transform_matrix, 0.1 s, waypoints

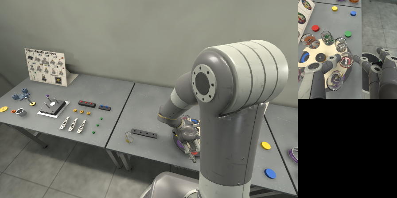R 374 -7 164, 3 -67 -74, -100 -8 3, 34, tips 0 -31 175, 30 94 176, 0 26 178, -30 95 176. Base. Camera 16 177 854, 64 17 -75, 25 -97 0
matrix: 0.075 -0.997 0.034 0.374 -0.738 -0.078 -0.670 -0.007 0.670 0.025 -0.742 0.164; gripper: 0.034; thumb: 0.000 -0.031 0.175; index: 0.030 0.094 0.176; middle: 0.000 0.026 0.178; ring: -0.030 0.095 0.176
base: 0.000 0.000 0.000

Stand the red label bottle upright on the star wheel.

matrix: 0.075 -0.997 0.036 0.375 -0.740 -0.080 -0.668 -0.007 0.669 0.023 -0.743 0.153; gripper: 0.020; thumb: 0.000 -0.010 0.168; middle: 0.000 -0.006 0.165; ring: -0.030 0.094 0.176
base: 0.000 0.000 0.001
